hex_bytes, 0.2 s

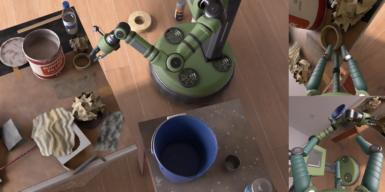R -92 1456 1343, 40 32 -86, -91 9 -40, 102. L -213 1734 1003, -63 76 -15, 16 32 93, 26. Camera 1774, 2 91 42, 100 -2 0

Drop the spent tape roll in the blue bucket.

8008008008008008000017F38038A380A8167FCD50
